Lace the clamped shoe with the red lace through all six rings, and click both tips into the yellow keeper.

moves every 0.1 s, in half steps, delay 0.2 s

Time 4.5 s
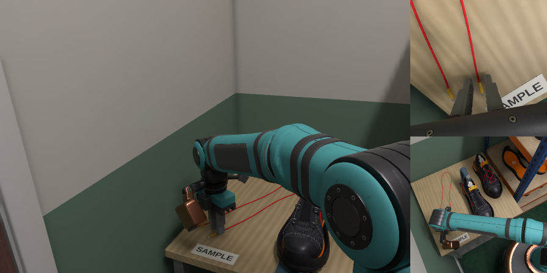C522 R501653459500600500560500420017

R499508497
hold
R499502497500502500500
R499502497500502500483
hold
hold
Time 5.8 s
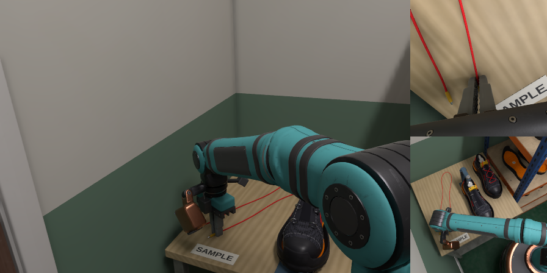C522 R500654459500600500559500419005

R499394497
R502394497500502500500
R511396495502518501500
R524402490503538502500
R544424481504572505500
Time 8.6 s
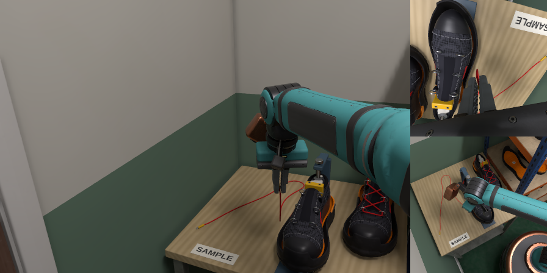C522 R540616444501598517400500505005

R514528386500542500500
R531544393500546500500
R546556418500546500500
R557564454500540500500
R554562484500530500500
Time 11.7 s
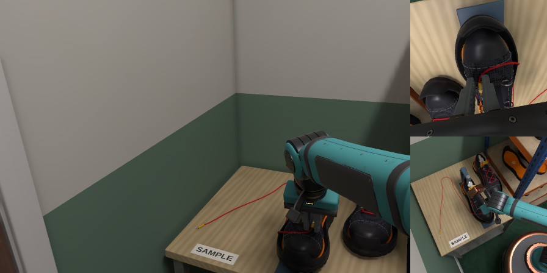C522 R556633429513595529409500541012

R510480521503508499503
R516490533503508499500
R518498531501508498500
R513502521
hold
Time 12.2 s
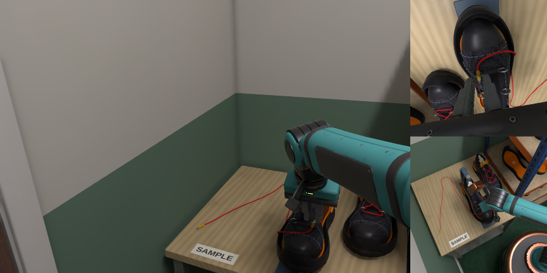C522 R558629433514594530411500545015

hold
R499496497503500499500
hold
hold
hold
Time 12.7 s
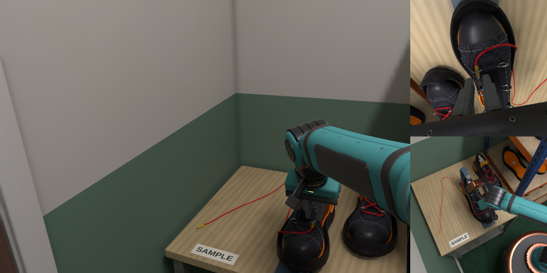C522 R559629435516594530411500546015

hold
R501504498507496514497
R502512501514492529500
R504516501518490538500
R504518501517492536500
R502514504512494525500
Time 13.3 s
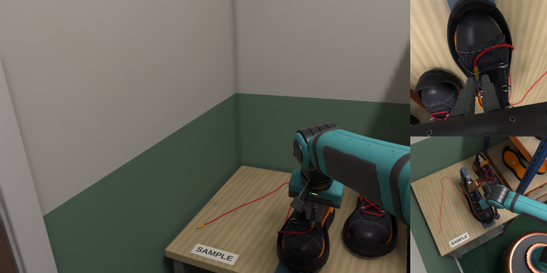C522 R559631435506593535411489544012

R501512503
R499508502
hold
hold
R499498497500500500488
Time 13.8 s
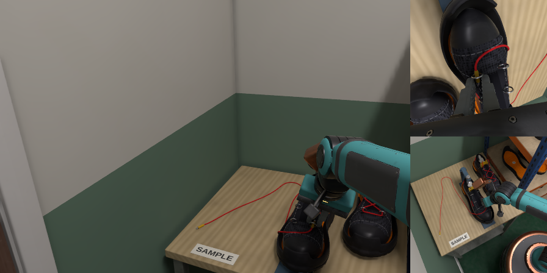C522 R559634436492591541412474539012

hold
hold
R497498501
hold
R504492505504502498500
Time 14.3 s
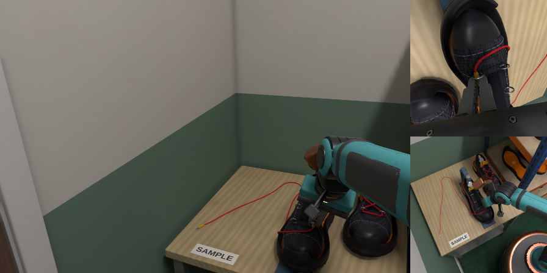C522 R559634436492591541412474539005

R505486511505502496500
R505476511504504491500
R504466508497504486500
R501454510486504478500
R501446520473504475500
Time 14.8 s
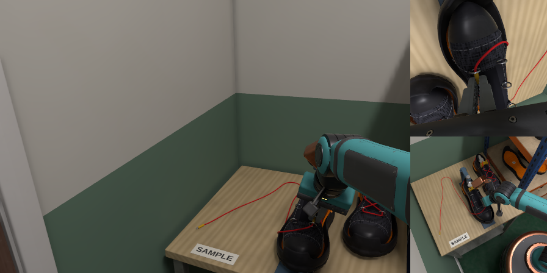C522 R560632437495590542412476540005

R510442546467500480500
R525450574466496489500
R535458591468494498500
R537466592473494501500
R535480581483496500500
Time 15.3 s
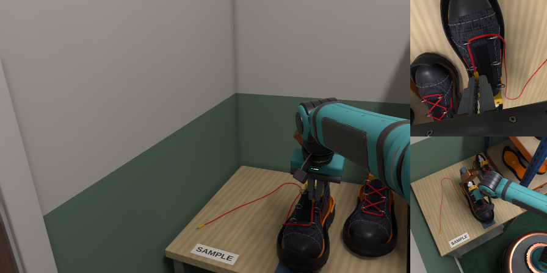C522 R562621446507597525410496543005

R531494564490498501500
R521506541
R512512518
hold
R499504497
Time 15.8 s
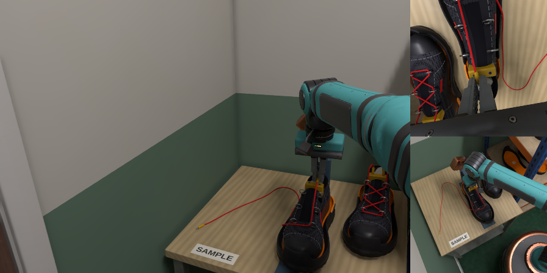C522 R569619461506599513409500541005

R499500497
R499500497500500500510
R501498498500500500508
hold
hold
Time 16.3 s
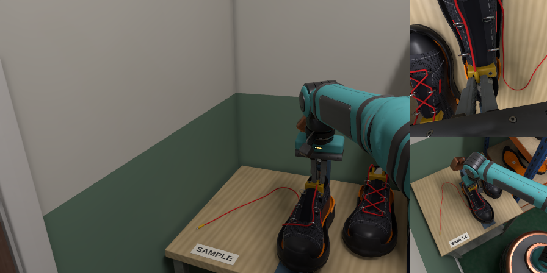C522 R569621462506599514409500541015

R499496494500500500507
R494494484493500503500
R488492471486500507500
R486492464479500510500
R486494464479500510500
